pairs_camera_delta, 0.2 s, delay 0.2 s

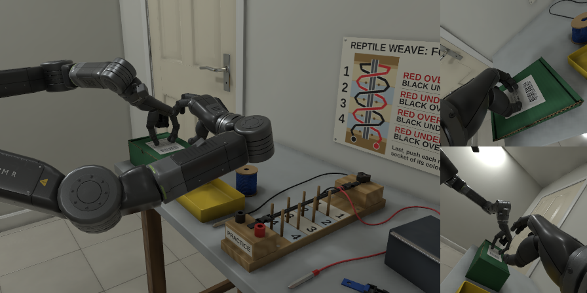R -79 -48 862, -47 30 83, -38 -92 11, 60, tips 15 10 124, 24 84 125, 7 84 125, -10 40 66, -21 39 60. L -162 -21 1073, 3 94 35, -82 23 -53, 30, tips 15 -24 124, 24 -70 126, 6 -69 125, -10 -40 66, -21 -39 60. Base. Camera 440, -1 -94 -34

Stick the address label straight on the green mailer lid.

R: position x=+1 y=+1 z=-1 rotation rx=+0.0 ry=+0.0 rz=+0.1 grip=+1 thumb thumb_x=+0 thumb_y=+0 thumb_z=+0 index index_x=+0 index_y=+0 index_z=+0 middle middle_x=+0 middle_y=+0 middle_z=+0 ring ring_x=+0 ring_y=+0 ring_z=-1 little little_x=+0 little_y=+0 little_z=-1 | L: position x=+1 y=+6 z=+1 rotation rx=+0.0 ry=-0.1 rz=+0.2 grip=+1 thumb thumb_x=+0 thumb_y=+0 thumb_z=+0 index index_x=+0 index_y=+1 index_z=+0 middle middle_x=+0 middle_y=+0 middle_z=+0 ring ring_x=+0 ring_y=-1 ring_z=+0 little little_x=+0 little_y=+0 little_z=+0 | base forward=+0 left=+0 turn_left=+0.0
